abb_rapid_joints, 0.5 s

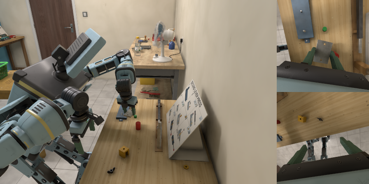R joints 150 70 -88 129 -60 95 -117, 364 -267 212, 0 19 -98, 0 -98 -19, 110. L joints 144 30 -107 118 -81 91 -21, 442 154 94, 6 26 -96, 97 -25 0, 48. Torso joints 324. Base. Camera 693 -874 732, -17 89 -43, 98 18 -1
T_ROB_R: MoveAbsJ [150.3,69.8,-88.3,128.6,-59.5,95.3,-116.7], vmax, fine, tool0;
T_ROB_R: g_MoveTo 110.0;
T_ROB_L: MoveAbsJ [144.1,30.5,-107.1,117.6,-81.5,90.9,-21.0], vmax, fine, tool0;
T_ROB_L: g_MoveTo 47.5;
Set_torso [323.8];
Set_base [0.0,0.0,0.0];

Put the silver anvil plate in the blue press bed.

T_ROB_R: MoveAbsJ [150.3,69.8,-88.3,128.7,-59.5,95.3,-116.6], vmax, fine, tool0;
T_ROB_L: MoveAbsJ [144.2,30.5,-107.0,117.7,-81.4,91.0,-21.0], vmax, fine, tool0;
T_ROB_L: g_MoveTo 37.6;
Set_base [12.4,80.2,2.8];
